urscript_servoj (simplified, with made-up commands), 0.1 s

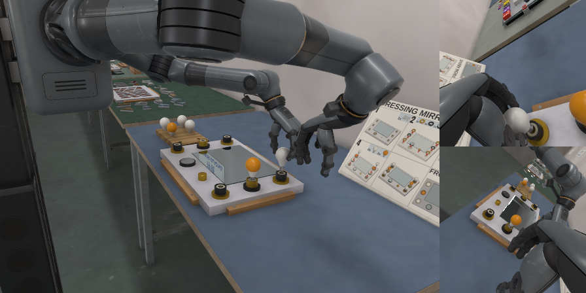R joints 47 89 -56 96 131 -70 -81, 498 -362 211, -1 0 -100, 2 100 0, 51, tips 16 13 124, 27 81 125, 6 80 125, -13 40 67. L joints 58 16 -60 72 64 -56 -12, 605 -115 127, -1 5 -100, -34 94 5, 37, tips 16 -18 123, 26 -72 125, 6 -71 124, -14 -43 56. Torso joints 740. Base. Camera 19 -869 507, 41 84 -36, 90 -44 1
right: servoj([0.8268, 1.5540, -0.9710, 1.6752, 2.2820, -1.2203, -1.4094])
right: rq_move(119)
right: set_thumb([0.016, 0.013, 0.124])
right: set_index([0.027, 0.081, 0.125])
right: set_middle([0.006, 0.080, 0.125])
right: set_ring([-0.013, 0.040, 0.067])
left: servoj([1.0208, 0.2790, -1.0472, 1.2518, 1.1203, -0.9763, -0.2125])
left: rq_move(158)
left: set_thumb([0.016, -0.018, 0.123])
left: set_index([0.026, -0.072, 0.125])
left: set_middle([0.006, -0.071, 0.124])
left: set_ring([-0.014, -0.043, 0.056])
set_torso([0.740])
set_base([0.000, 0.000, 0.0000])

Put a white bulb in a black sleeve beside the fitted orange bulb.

right: set_thumb([0.017, 0.012, 0.124])
right: set_index([0.027, 0.080, 0.125])
left: servoj([1.0144, 0.2699, -1.0523, 1.2342, 1.1178, -0.9630, -0.2227])
left: rq_move(197)
left: set_thumb([0.018, -0.038, 0.119])
left: set_index([0.025, -0.062, 0.123])
left: set_middle([0.006, -0.062, 0.121])
left: set_ring([-0.013, -0.043, 0.056])
